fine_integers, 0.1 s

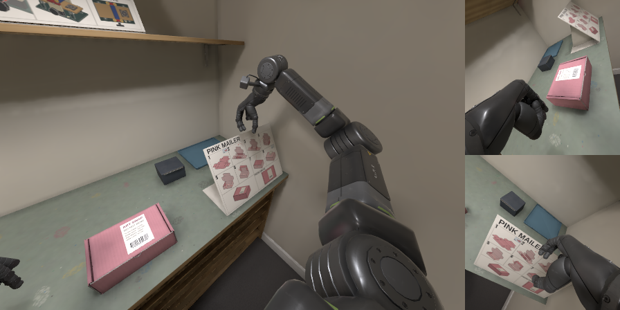R 458 -480 331, -20 0 -98, 98 -1 -20, 45, tips 15 17 124, 24 77 126, 7 76 125, -10 40 66, -21 39 59. L 454 197 176, 17 -20 -97, -61 75 -26, 0, tips 21 -44 81, 17 -48 125, 6 -44 75, -10 -41 66, -22 -39 59. Base. Head -41 33. Camera 83 -60 591, 61 -56 -57, -66 -75 3
45839,-48048,33091,-21231,-21062,2201,4453,1468,1689,12399,2355,7663,12561,668,7621,12515,-993,4034,6578,-2145,3891,5938,45414,19724,17593,-10149,28541,-3757,0,2104,-4441,8053,1716,-4794,12454,587,-4377,7473,-989,-4062,6611,-2249,-3916,5941,0,0,0,-7201,5679

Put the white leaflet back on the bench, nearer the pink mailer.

41420,-45148,33387,-21153,-21017,2184,4451,1457,1698,12400,2352,7667,12558,650,7614,12590,-1002,4026,6539,-2075,3894,5917,45430,19737,17680,-10121,28539,-3765,0,2139,-4446,8065,1660,-4807,12488,585,-4377,7466,-987,-4062,6603,-2244,-3918,5933,-1,3,5,-7199,5679
